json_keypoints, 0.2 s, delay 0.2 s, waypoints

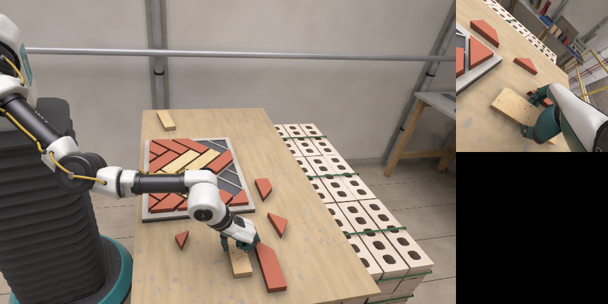R 543 -592 922, 0 0 -100, 98 -21 0, 43, tips 15 16 124, 23 75 125, 6 75 125, -10 40 59, -21 40 54. Base. Camera 250 -1058 1616, 37 74 -57, 91 -40 8
{"arm": {"points": [543.5, -592.0, 1041.6, 512.1, -585.0, 921.7, 574.2, -598.1, 921.5], "thumb": [15.1, 16.2, 124.4], "index": [23.5, 74.6, 125.4], "middle": [6.1, 74.7, 125.1], "ring": [-9.8, 40.0, 59.1], "little": [-21.2, 39.7, 53.9]}, "base": [0.0, 0.0, 0.000]}

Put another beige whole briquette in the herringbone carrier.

{"arm": {"points": [543.5, -591.5, 1061.6, 518.9, -586.4, 941.7, 567.5, -596.6, 941.5], "thumb": [18.1, 50.8, 114.3], "index": [21.7, 56.9, 121.2], "middle": [5.5, 58.0, 119.6], "ring": [-9.9, 41.0, 56.7], "little": [-21.2, 40.7, 52.3]}, "base": [-0.2, -0.1, 0.000]}
